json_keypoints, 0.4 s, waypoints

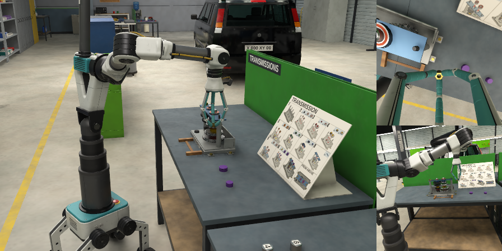R 233 -663 161, 0 0 -100, -65 -76 0, 12, tips 0 -12 198, 10 6 198, -11 7 198. Base. Camera -876 -1723 665, 64 70 -32, 74 -67 0
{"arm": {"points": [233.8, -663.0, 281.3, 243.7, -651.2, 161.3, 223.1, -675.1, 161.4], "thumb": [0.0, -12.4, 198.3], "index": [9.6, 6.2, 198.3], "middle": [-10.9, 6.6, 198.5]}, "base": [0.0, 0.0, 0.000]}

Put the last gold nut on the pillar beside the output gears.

{"arm": {"points": [268.2, -647.2, 316.3, 268.4, -637.4, 196.3, 267.7, -657.4, 196.4], "thumb": [0.0, 1.8, 193.7], "index": [-9.2, -4.9, 190.4], "middle": [8.2, -4.4, 190.7]}, "base": [-0.3, -0.2, -0.001]}
